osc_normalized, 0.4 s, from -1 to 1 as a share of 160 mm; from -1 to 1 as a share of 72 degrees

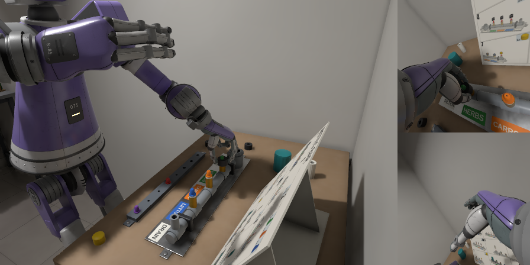R 416 -106 1315, 4 97 -24, 95 4 30, 96, tips 15 -12 123, 21 106 124, 4 106 125, -13 107 122. L 419 213 938, 0 0 -100, -76 -65 0, 27, tips 15 -24 124, 24 -66 126, 6 -66 125, -10 -41 66. Base. Camera 712 -427 1356, -46 78 -42, 87 49 -4

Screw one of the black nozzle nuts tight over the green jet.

[0.000, 0.000, 0.000, 0.000, 0.000, 0.000, -1.00, 0.000, 0.000, 0.000, 0.000, 0.000, 0.000, 0.000, 0.000, 0.000, 0.000, 0.000, 0.000, 0.002, -0.004, -0.004, -0.006, -0.002, -0.511, 0.80, 0.003, -0.059, -0.021, -0.006, 0.044, -0.014, -0.006, 0.037, -0.013, 0.000, 0.000, -0.022, 0.000, 0.000, 0.000]
